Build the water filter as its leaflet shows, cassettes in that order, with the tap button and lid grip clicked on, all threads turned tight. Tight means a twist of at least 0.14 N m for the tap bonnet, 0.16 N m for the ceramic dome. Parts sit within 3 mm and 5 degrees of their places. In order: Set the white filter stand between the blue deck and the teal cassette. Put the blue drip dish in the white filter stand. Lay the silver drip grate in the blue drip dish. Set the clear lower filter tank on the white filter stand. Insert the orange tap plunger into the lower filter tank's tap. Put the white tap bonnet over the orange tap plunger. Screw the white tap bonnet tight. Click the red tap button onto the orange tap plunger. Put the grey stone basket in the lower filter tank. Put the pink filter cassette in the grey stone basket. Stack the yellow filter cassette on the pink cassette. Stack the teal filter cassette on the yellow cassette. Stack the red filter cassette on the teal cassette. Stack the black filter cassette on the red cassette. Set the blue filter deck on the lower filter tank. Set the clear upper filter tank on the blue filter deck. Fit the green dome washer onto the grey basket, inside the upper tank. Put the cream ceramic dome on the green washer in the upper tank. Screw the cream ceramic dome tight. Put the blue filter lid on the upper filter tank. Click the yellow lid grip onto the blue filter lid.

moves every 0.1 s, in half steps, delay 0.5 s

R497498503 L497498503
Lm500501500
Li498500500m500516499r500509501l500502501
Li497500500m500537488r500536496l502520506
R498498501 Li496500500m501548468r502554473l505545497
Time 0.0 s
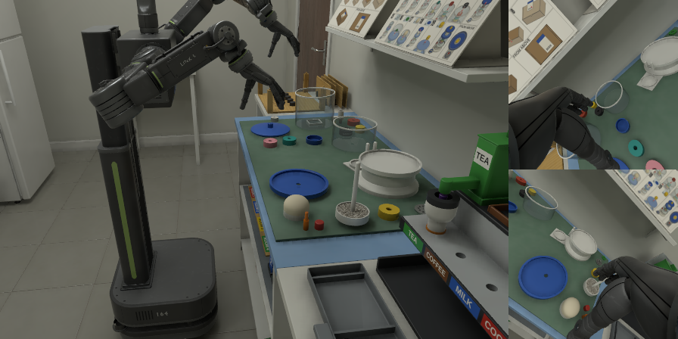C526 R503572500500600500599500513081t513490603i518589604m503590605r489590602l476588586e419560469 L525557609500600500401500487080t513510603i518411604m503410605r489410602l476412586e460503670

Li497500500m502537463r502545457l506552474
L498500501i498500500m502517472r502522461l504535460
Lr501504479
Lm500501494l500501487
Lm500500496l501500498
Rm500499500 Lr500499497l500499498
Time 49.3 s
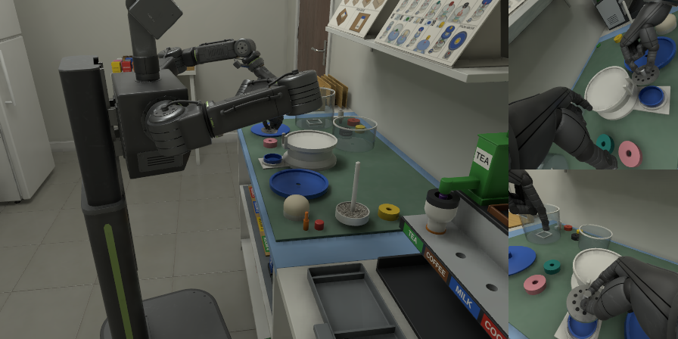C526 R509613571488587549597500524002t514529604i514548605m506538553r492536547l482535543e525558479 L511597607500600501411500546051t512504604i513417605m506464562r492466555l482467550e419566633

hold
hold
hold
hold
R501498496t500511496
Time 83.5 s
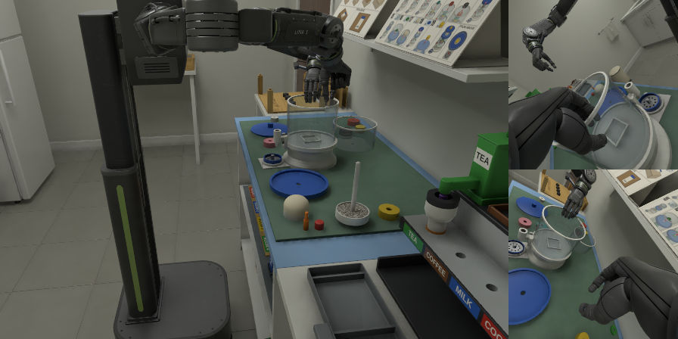C526 R549567503500600500556500583011t513523604i513556605m505536563r492534555l482533550e479516436 L548592599497596473523527594020t512477604i518444605m504445605r490444602l477442592e487537650

L466466552509450503500
Re505502503 L466468552509450503500e431462549
L467470554510450505500
L467472554510452505500
L467472554511452507500
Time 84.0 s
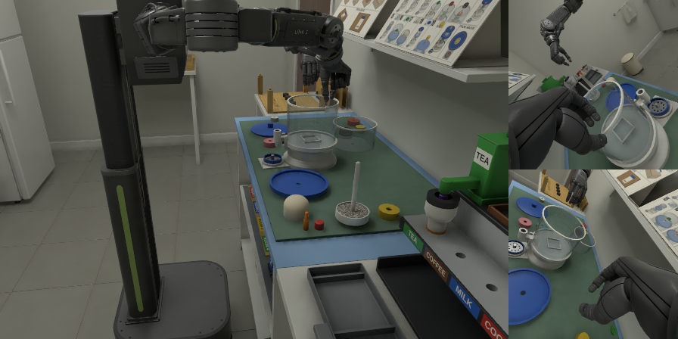C526 R549567503500600500556500583011t513523604i513556605m505536563r492534555l482533550e479516436 L544580607503598480496520598020t512477604i518444605m504445605r490444602l477442592e475529665

L467472554511450507500
L467472554511450507500
L469474554509450508500
L470476551507454508500
L473478546507460508500
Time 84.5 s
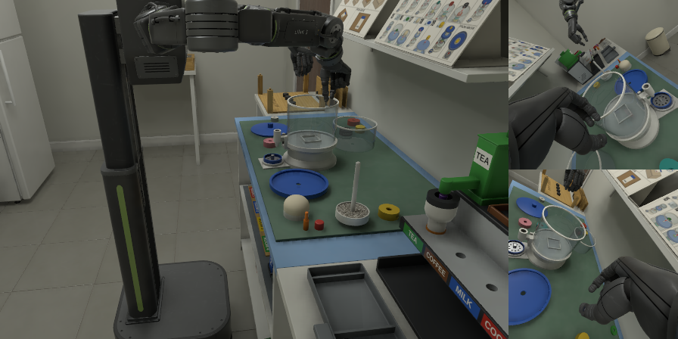C526 R549567503500600500556500583011t513523604i513556605m505536563r492534555l482533550e479516436 L538574618506599489463512592020t512477604i518444605m504445605r490444602l477442592e461522674

L476480539506466506500
L480484531504472505500
L487490519503482503500
L493494511
hold
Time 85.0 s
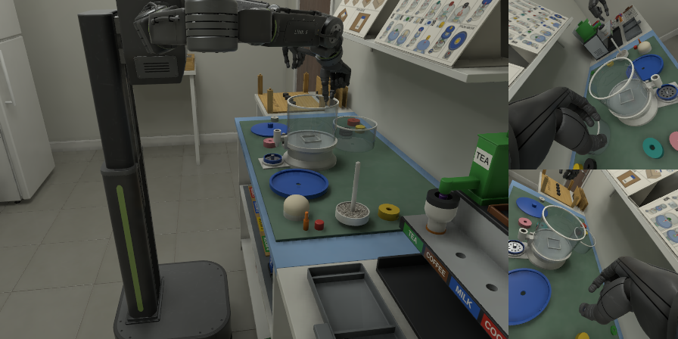C526 R549567503500600500556500583011t513523604i513556605m505536563r492534555l482533550e479516436 L533569629503600497435504576020t512477604i518444605m504445605r490444602l477442592e449519679

hold
hold
hold
R497504499e503502501 L497504499e503498497
R497514499e503512503 L497514499e504508499
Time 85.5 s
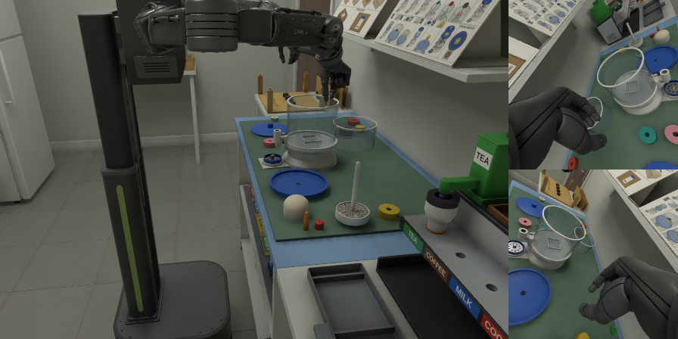C526 R549567503500600500556500583011t513523604i513556605m505536563r492534555l482533550e479516436 L530567634501600500424501565020t512477604i518444605m504445605r490444602l477442592e445518680

R498528501e503526503 L497528499e504524499
R498542501e503540503 L497542499500498500500e502540499
R498556501e503554501 L498556501e502554499
R497568499e503560501 L498566501e504560499
R497568499e503562501 L498568501e504562499
R497568499e503562501 L497568499e504562499
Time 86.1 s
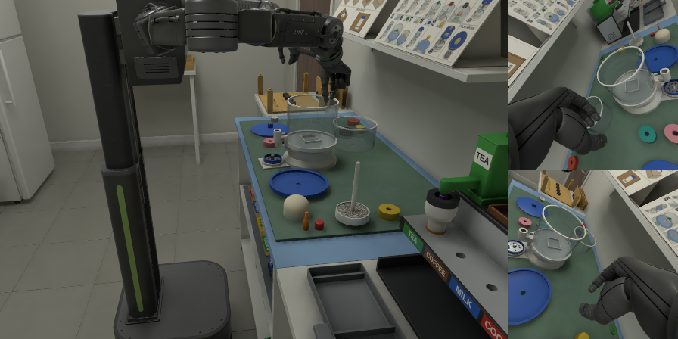C526 R549568503500600500556500583011t513523604i513556605m505536563r492534555l482533550e479518436 L530568634500600500424500565020t512477604i518444605m504445605r490444602l477442592e445519680

R498562501e503562501 L497562499e504562499
R498560501e503562501 L497560499e502562499
R498558501e503562501 L498558501e502562499
R496558501e503562501 L498558501e502562499
R496558501e503560501 L498558501e502560499
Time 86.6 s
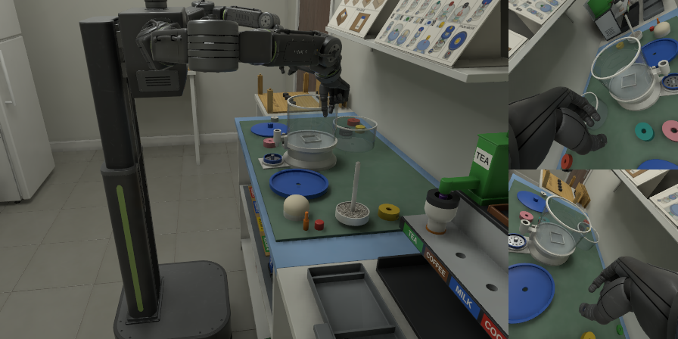C526 R549580503500600500556500583011t513523604i513556605m505536563r492534555l482533550e480529436 L530580634500600500423500564020t512477604i518444605m504445605r490444602l477442592e445530680

R497558499e503560501 L497558499e502558499
R497558499e503558501 L497558499e502558499
R497556499e503558501 L497556499e502558499
R497558499e503558501 L497556499e502558499
R498558501e503558501 L498556501e502558499
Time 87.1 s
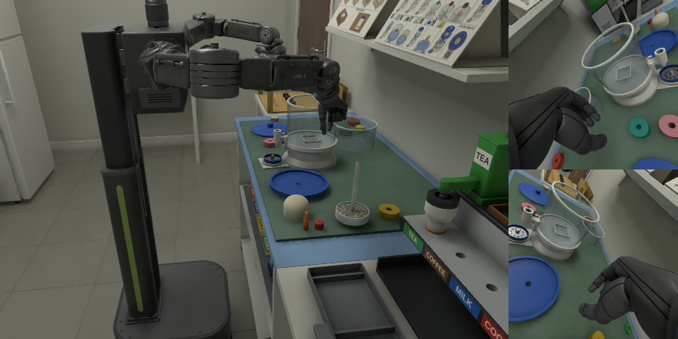C526 R549592503500600500556500583011t513523604i513556605m505536563r492534555l482533550e480541436 L530592634500600500423500564020t512477604i518444605m504445605r490444602l477442592e445543680

R498556501e503558501 L498556501e502558499
R498556501e503556501 L498556501e502558499
R498554501e503556501 L497556499e502556499
R497548499e503554501 L497550499e502554499
R497538499e501550502 L497540499e502548499
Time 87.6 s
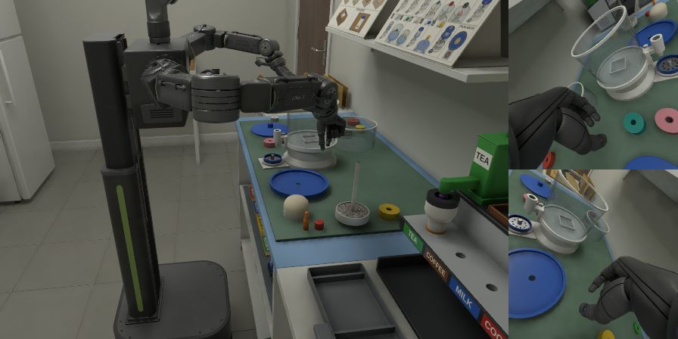C526 R549604503500600500556500583011t513523604i513556605m505536563r492534555l482533550e480553436 L530604634500600500423500564020t512477604i518444605m504445605r490444602l477442592e445554680

R497524499e501534502 L498524501e502534499
hold
hold
hold
hold
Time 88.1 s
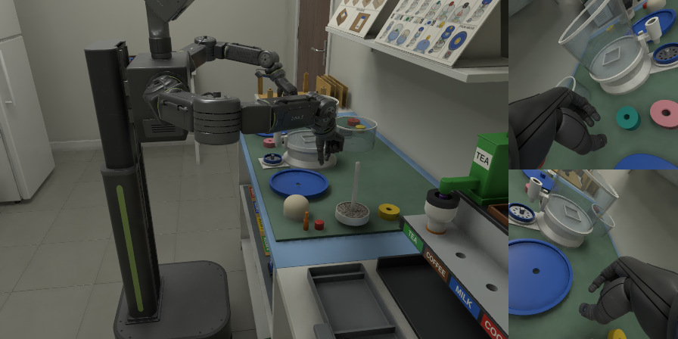C526 R549614503500600500556500583011t513523604i513556605m505536563r492534555l482533550e480563436 L530615634500600500423500564020t512477604i518444605m504445605r490444602l477442592e445565680

R494504487501506502500
R487508473504514505500
R479514454506524506500 L497500499
R475516439507530508500
R469520426509538510500
R466522418510542512500
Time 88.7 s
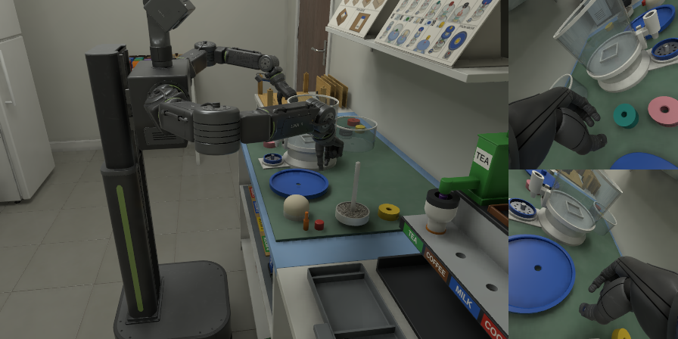C526 R548617503500600500556500583011t513523604i513556605m505536563r492534555l482533550e479566436 L530617634500600500423500564020t512477604i518444605m504445605r490444602l477442592e445567680

R464524413512544513500
R464524411514544510500
R462524411514546510500
R462524411513544508500
R464524419513542508500
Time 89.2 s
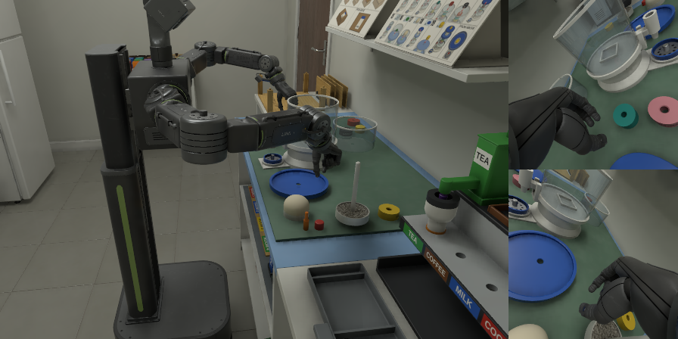C526 R544620493495600505570499572011t513523604i513556605m505536563r492534555l482533550e468571430 L530617634500600500423500564020t512477604i518444605m504445605r490444602l477442592e445567680

R467522427513536507500
R473518439510530505500
R479512452508524504500
R486508469505516503500
hold
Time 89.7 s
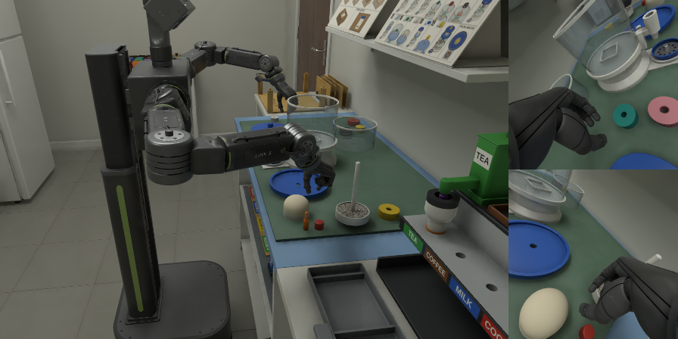C526 R537624476492598517588499547011t513523604i513556605m505536563r492534555l482533550e452578425 L530617634500600500423500564020t512477604i518444605m504445605r490444602l477442592e445567680

hold
hold
hold
R498514501
R500530500498500501500e504506501
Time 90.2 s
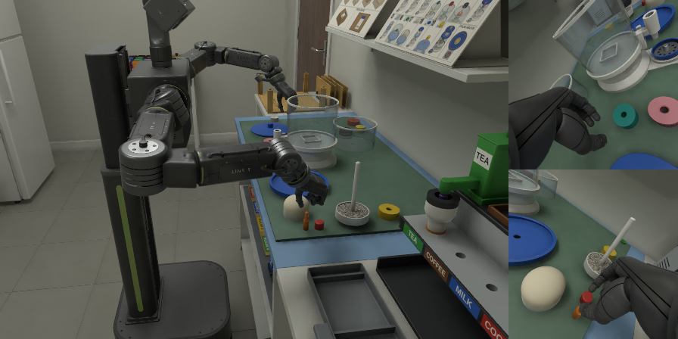C526 R533627466493597525595500531011t513523604i513556605m505536563r492534555l482533550e443581425 L530617634500600500423500564020t512477604i518444605m504445605r490444602l477442592e445567680

R500540500
R500538500
R498526501
R498514501
R498506501
hold
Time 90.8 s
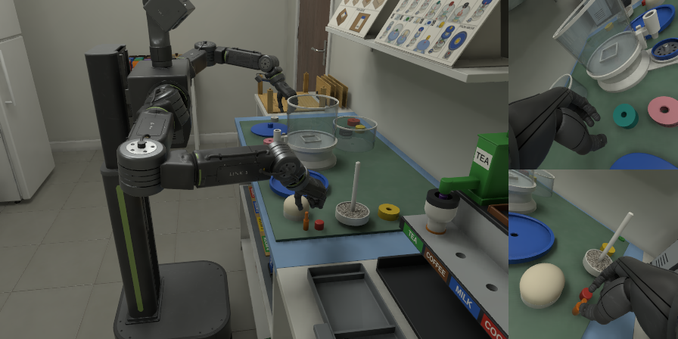C526 R532630465492597525595500530011t513523604i513556605m505536563r492534555l482533550e443582425 L530617634500600500423500564020t512477604i518444605m504445605r490444602l477442592e445567680

hold
Rt500502500i500497500
Rt499504500i500495500
Ri500495500
Rt499504500i500494500
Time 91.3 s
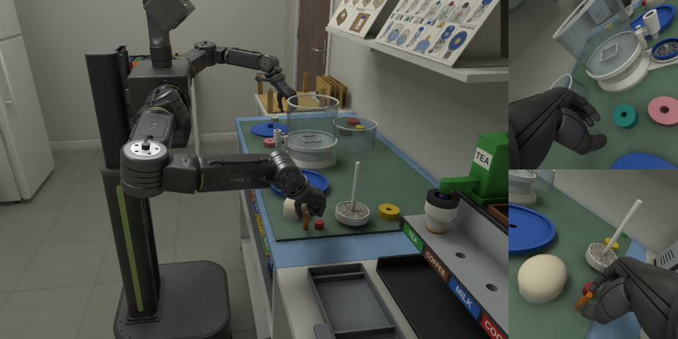C526 R533635465492597524595500530011t513523604i513556605m505536563r492534555l482533550e444582425 L530617634500600500423500564020t512477604i518444605m504445605r490444602l477442592e445567680

Rt500504500i501494500
Ri501494500
Rt500504500i501494499
Rt500501500i500497499
Rt501506498i501493497m500500498r500500499l500500498
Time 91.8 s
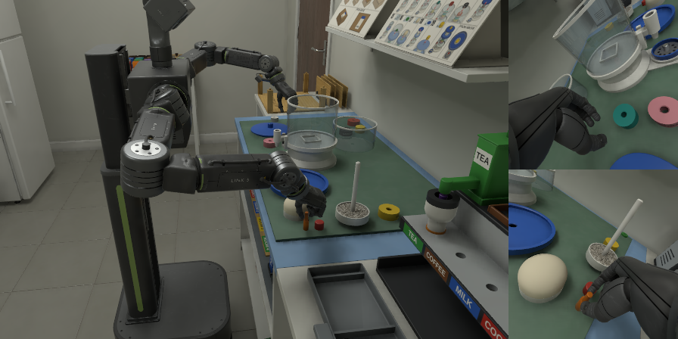C526 R533635465492597524595500530005t512527604i513551606m505536563r492534555l482533550e444582425 L530617634500600500423500564020t512477604i518444605m504445605r490444602l477442592e445567680

Rt501508497i501492497m500500497r500500497l501500498
Rt501510497i501491497
Rm500500497l501500498
Rm500500497r500500498
Ri502491497r500500498l500500498
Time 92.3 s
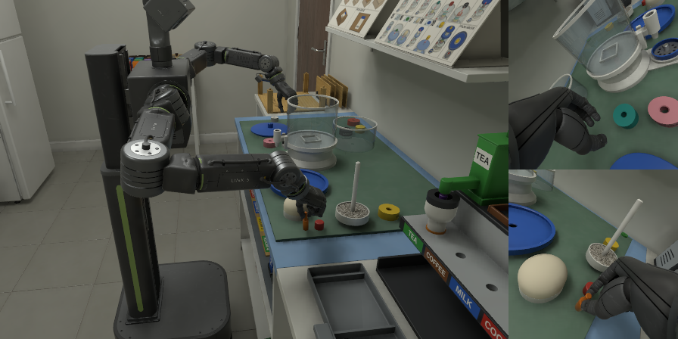C526 R533635465492597524595500530000t512528605i514546606m505536562r492534555l482533550e444582425 L530617634500600500423500564020t512477604i518444605m504445605r490444602l477442592e445567680

Rm500500497r500500498l500500498
Rr500500498
Ri501490496m500500497r500500498l500500498
hold
Rr499501498l500501498
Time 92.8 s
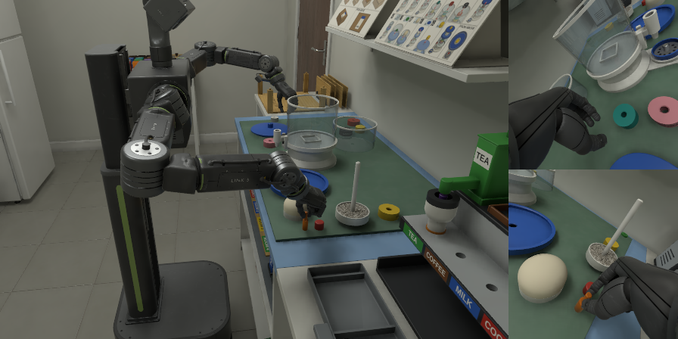C526 R533635465492597524595500530000t513530604i514546606m505536558r492534551l483533547e444582425 L530617634500600500423500564020t512477604i518444605m504445605r490444602l477442592e445567680

R498496501m500501498
R496478501502502499500
R495454506502504499500
R494430521502508499500i501491497r500501499l500501499
R492414540500510500500
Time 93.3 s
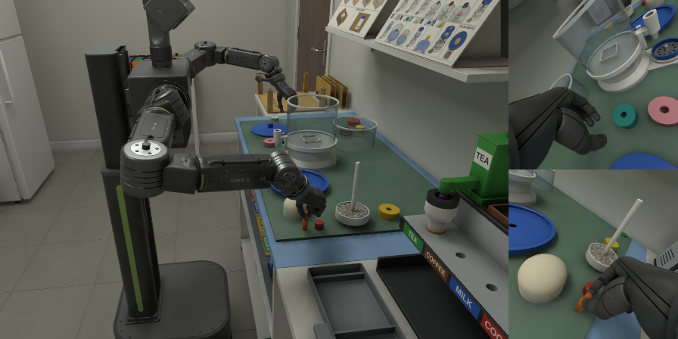C526 R533635465492597524595500530000t512529604i514546605m506536554r492534549l482533544e444582425 L530617634500600500423500564020t512477604i518444605m504445605r490444602l477442592e445567680

R488410571500514500500
R484412597500516500500
R481424619500518500500
R478434631500518500500
R476444637502520499500
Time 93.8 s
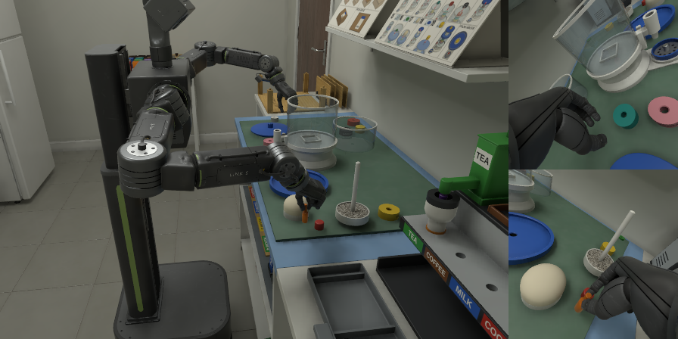C526 R532626468493597525596500527000t512529604i514546606m506537553r491536547l482535543e443582425 L530617633500600500423500564020t512477604i518444605m504445605r490444602l477442592e445567680

R474452640502520499500
R476460644502520499500e613440532
R476464644502518499500e626428547
R476468646502518499500e636416567
R474470644502518499500
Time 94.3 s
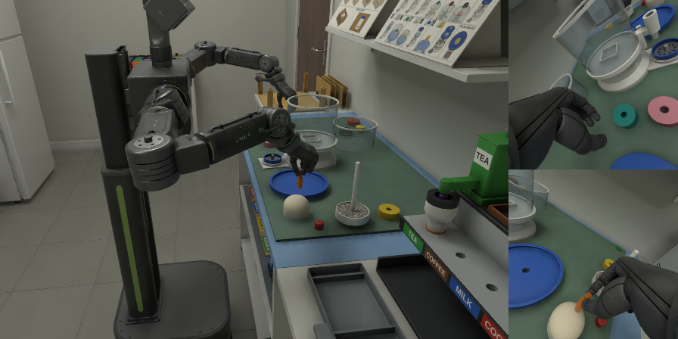C526 R529611490496597525599500515000t512529604i514546606m506537553r491536547l482535543e452577425 L530617634500600500423500564020t512477604i518444605m504445605r490444602l477442592e445567680

R474472646502520499500e640404612
R474472646502520499500e624382637
R475472648502520499500e602362661
R474474646502518499500e571350679
R474476644500518500500e541352692
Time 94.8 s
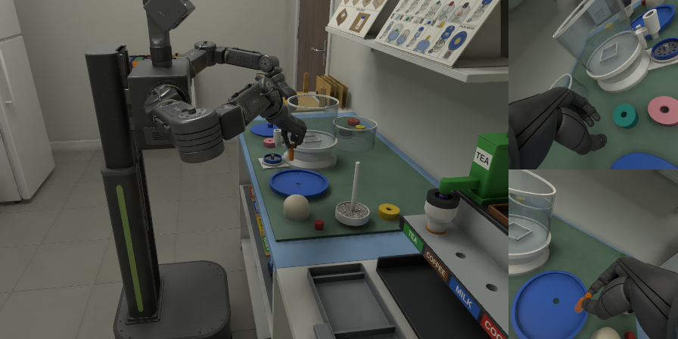C526 R526604518499597525600500503000t512529604i514546606m506537553r491536547l482535543e476563435 L530617634500600500423500564020t512477604i518444605m504445605r490444602l477442592e445567680

R475480642500518500500e511364698
R476488631500518500500e495394686
R477498616502516499500e494434661
R482512589501514497500
R486522563502510499500
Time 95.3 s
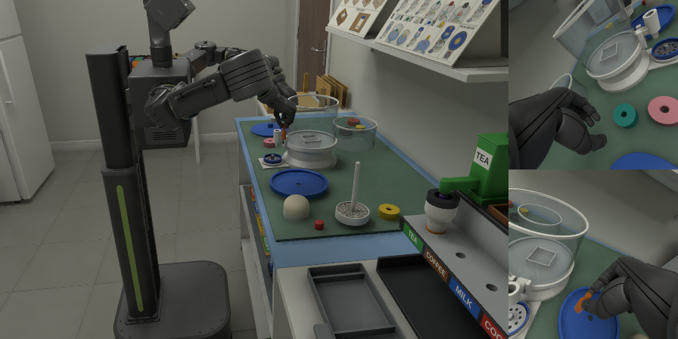C526 R522599547503597526599500490000t512529604i514546606m506537553r491536547l482535543e496537465 L530617634500600500423500564020t512477604i518444605m504445605r490444602l477442592e445567680

R492520536
R495512516502502499500
hold
hold
hold
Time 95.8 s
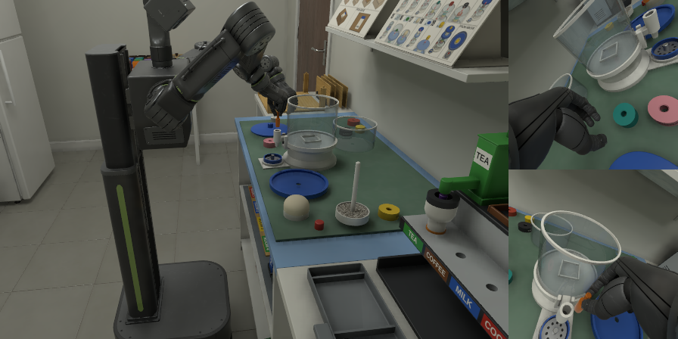C526 R519599569506597525598500479000t512529604i514546606m506537553r491536547l482535543e496523496 L530617634500600500423500564020t512477604i518444605m504445605r490444602l477442592e445567680

hold
hold
hold
R499500496
hold
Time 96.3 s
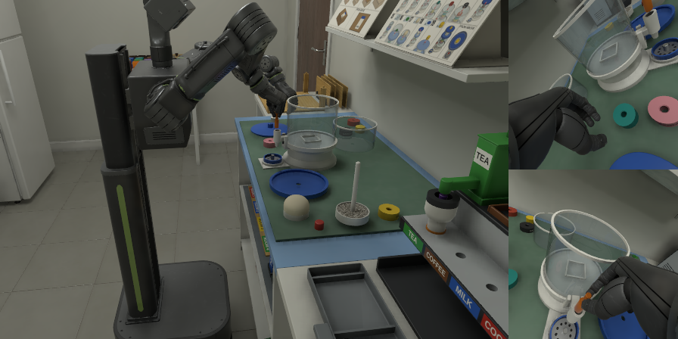C526 R518601572506597525598500478000t512529604i514546606m506537553r491536547l482535543e497524499 L530617634500600500423501564020t512477604i518444605m504445605r490444602l477442592e445567680

hold
R499498496
R499498496
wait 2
R499500496
R501502496502500499500
R500506494t502510497
R501508491504500501500
R501508491
R500510494
R499512496
R499514498
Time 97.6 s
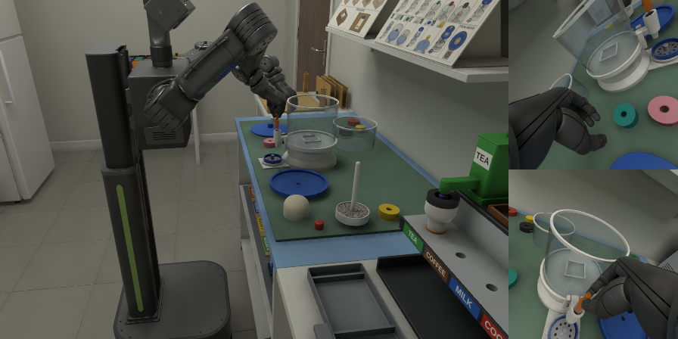C526 R518602571506596526598500478000t512529604i514546606m506537553r491536547l482535543e498524498 L530617634500600500423501564020t512477604i518444605m504445605r490444602l477442592e445567680

R499514498
R499514498
R497514497
R497514497
R497514499
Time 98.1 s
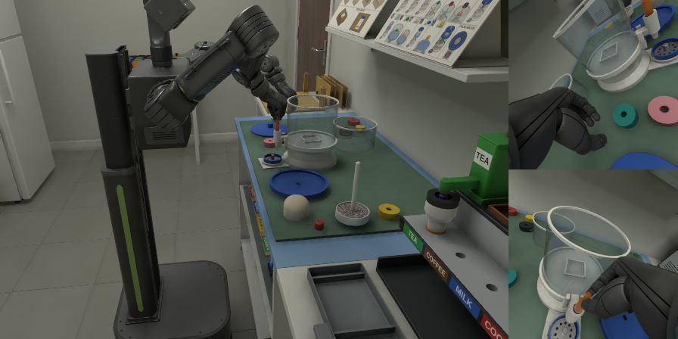C526 R519604570506596527598500478000t513529604i514546606m506537553r491536547l482535543e499526498 L530617634500600500423500564020t512477604i518444605m504445605r490444602l477442592e445567680

R499514498
R499514498
R499514496
R497514497e502502512
R497514499e502502512
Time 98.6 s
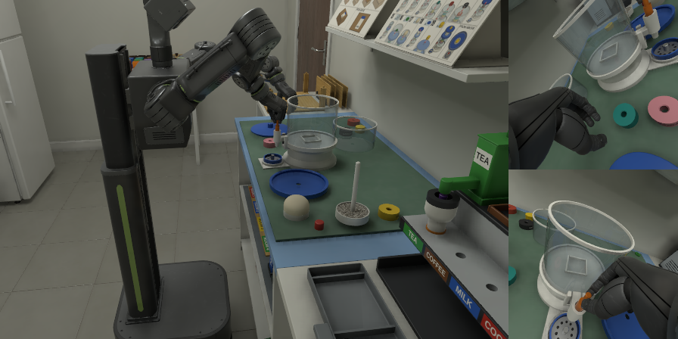C526 R519607571506596527598500478000t513529604i514546606m506537553r491536547l482535543e500527499 L530617634500600500423500564020t512477604i518444605m504445605r490444602l477442592e445567680

R497514499e504504511
R497514499
R499512496
hold
hold
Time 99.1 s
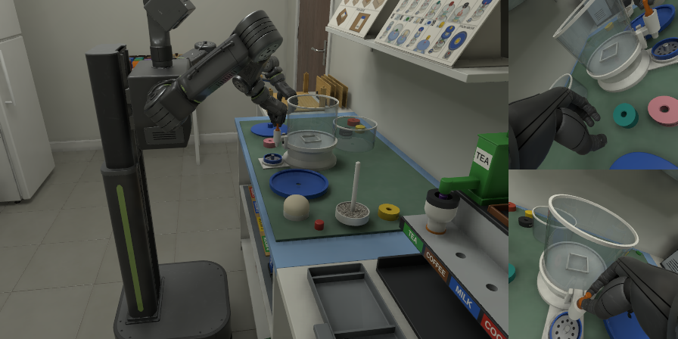C526 R519610570506596527598500478000t513529604i514546606m506537553r491536547l482535543e501528500 L530617634500600500423500564020t512477604i518444605m504445605r490444602l477442592e445567680

hold
Rt500509497
hold
hold
R497500499t500505499i501495499
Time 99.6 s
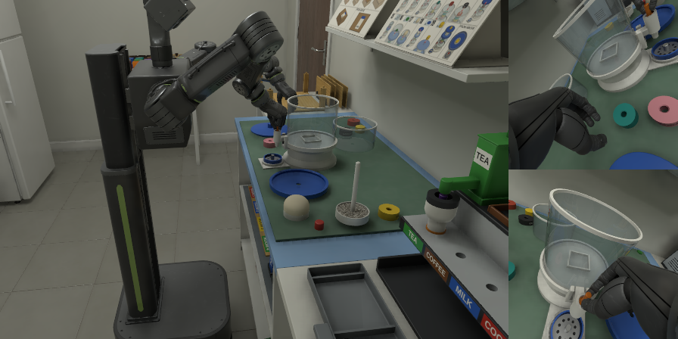C526 R519612570506596527598500478000t513529604i514546606m506537553r491536547l482535543e502529501 L530617634500600500423501564020t512477604i518444605m504445605r490444602l477442592e445567680

R497498499t501500500i500499500
Rt500499500i500501500
Rt500498500i500502500
Rt500498500i500502500
Rt500497500i499503500
Rt500495500i499507499m500500503r500500502l500499503
